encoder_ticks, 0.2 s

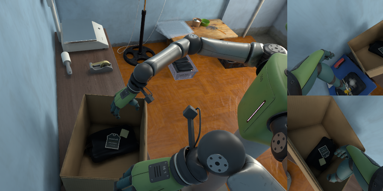R joints 87 3 -85 68 71 -74 30, 599 106 224, -16 -17 -97, 79 57 -23, 75, tips 15 2 124, 21 92 125, 4 92 125, -12 93 122, -27 93 108. L joints 3 104 22 112 87 -81 46, 453 451 442, 0 0 -100, -94 -34 0, 96, tips 15 12 123, 21 -106 124, 4 -106 125, -13 -107 122, -28 -104 102. Camera 462 607 925, 10 -66 -74, -96 -25 9
3034,2081,1081,2824,2861,1209,2389,75,15,2,124,21,92,125,4,92,125,-12,93,122,-27,93,108,2077,3233,2303,3324,3033,1126,2574,96,15,12,123,21,-106,124,4,-106,125,-13,-107,122,-28,-104,102

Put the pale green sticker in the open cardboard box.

3068,2144,1107,2951,2855,1190,2451,75,15,2,124,21,92,125,4,92,125,-12,93,122,-27,93,108,2077,3234,2303,3325,3033,1126,2574,96,15,12,123,21,-106,124,4,-106,125,-13,-107,122,-28,-104,102
